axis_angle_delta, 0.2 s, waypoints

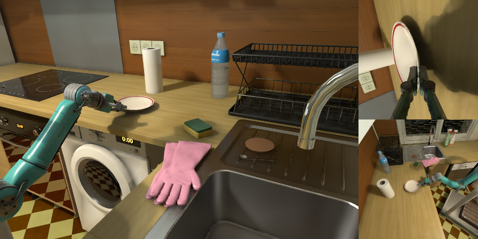R 810 452 30, 64 57 -52, -39 -35 -85, 2. Camera 773 -626 437, 23 88 -41, 96 -28 -4

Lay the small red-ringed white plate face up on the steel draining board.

position: 0.2 -0.3 2.2; rotation: 0.66 -0.75 0.01 0.4; gripper: 0.0
